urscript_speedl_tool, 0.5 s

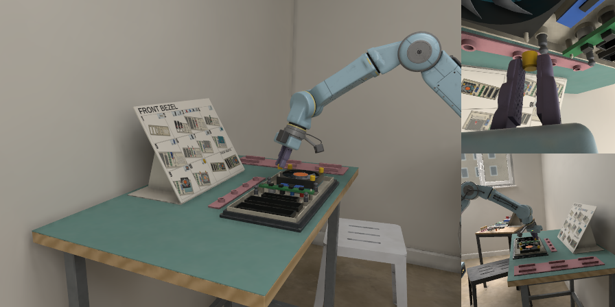R 156 267 1120, -38 92 -12, 30 0 -95, 13. Base. Camera 352, 0 21 98, 100 0 0

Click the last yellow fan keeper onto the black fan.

speedl(in_tool([0.004, -0.001, 0.015, 0.01, -0.01, 0.00]), a=5)
rq_move(255)
set_base([0.000, 0.000, 0.000])
